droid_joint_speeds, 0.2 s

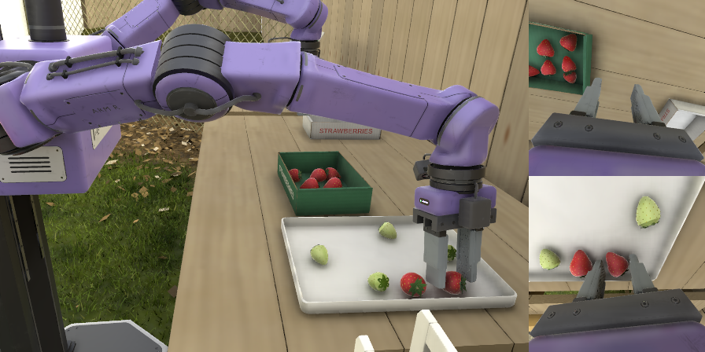R joints 111 25 32 41 -26 -89 109, 669 -422 29, 4 -21 -98, 98 17 0, 41. L joints 132 15 48 75 -14 -95 69, 562 99 142, 0 0 -100, 0 100 0, 50. Torso joints 599. Camera 340 -865 364, 13 92 -38, 99 -13 3

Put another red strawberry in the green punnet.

[-0.04, -0.03, 0.01, -0.07, 0.03, -0.03, -0.03, 0.60, 0.00, 0.00, 0.00, 0.00, 0.00, 0.00, 0.00, 0.47, 0.000]
